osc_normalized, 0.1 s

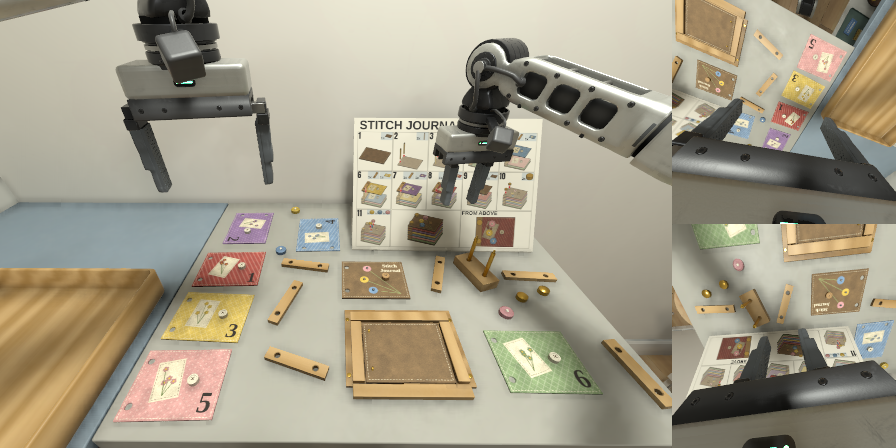R 537 -308 189, 0 0 -100, 4 100 0, 40. L 465 74 296, 0 0 -100, 0 100 0, 110. Base. Head -10 36. Camera 127 -14 453, 80 -14 -58, -17 -99 0

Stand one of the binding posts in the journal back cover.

[0.011, -0.122, -0.083, 0.000, 0.000, -0.057, 0.57, 0.000, 0.000, 0.000, 0.000, 0.000, 0.000, -1.00, 0.000, 0.000, 0.000, 0.000, 0.000]
